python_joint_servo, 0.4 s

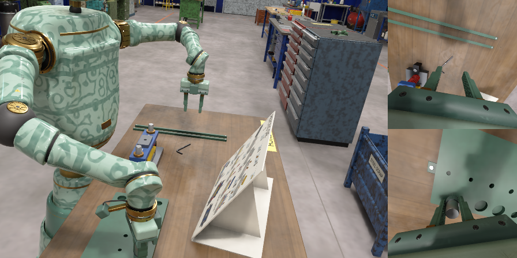R joints 74 53 -92 73 107 -83 3, 502 -404 40, 0 -1 -100, -68 73 0, 29. L joints 97 62 -104 122 115 -96 14, 381 268 164, 0 0 -100, 97 25 0, 49. Torso joints 420. Base. Camera 786 -956 663, -28 87 -42, 94 34 9
right.servo_j([1.297, 0.930, -1.602, 1.281, 1.872, -1.456, 0.044])
right.gripper.move(0.029)
left.servo_j([1.696, 1.075, -1.809, 2.137, 1.998, -1.670, 0.249])
left.gripper.move(0.049)
torso.move(0.420)
base.move(0.000, 0.000, 0.000)

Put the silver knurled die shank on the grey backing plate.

right.servo_j([1.412, 0.986, -1.656, 1.517, 1.907, -1.544, 0.255])
right.gripper.move(0.000)
left.servo_j([1.697, 1.077, -1.808, 2.137, 2.000, -1.672, 0.248])
